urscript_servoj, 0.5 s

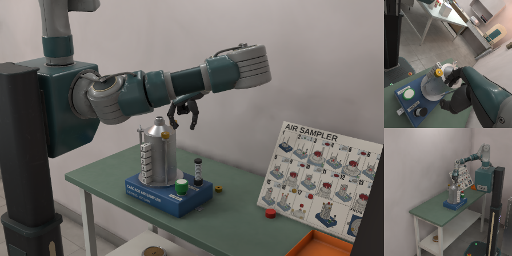R joints 116 57 -122 109 -43 61 106, 428 -130 274, 0 1 -100, -30 95 1, 40, tips 14 19 124, 24 74 125, 7 75 126, -10 41 62, -21 39 57. Torso joints 723. Base. Camera -692 -896 772, 78 51 -35, 55 -84 -1
servoj([2.0263, 0.9870, -2.1318, 1.9074, -0.7505, 1.0618, 1.8511])
rq_move(149)
set_thumb([0.014, 0.019, 0.124])
set_index([0.024, 0.074, 0.125])
set_middle([0.007, 0.075, 0.126])
set_ring([-0.010, 0.041, 0.062])
set_little([-0.021, 0.039, 0.057])
set_torso([0.723])
set_base([0.000, 0.000, 0.0000])

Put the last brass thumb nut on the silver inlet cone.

servoj([1.7863, 0.8972, -2.1493, 1.5981, -0.7227, 1.0733, 1.5340])
set_thumb([0.014, 0.020, 0.124])
set_middle([0.006, 0.075, 0.126])
set_ring([-0.010, 0.041, 0.065])
set_little([-0.022, 0.039, 0.059])
set_base([0.000, 0.000, -0.0002])
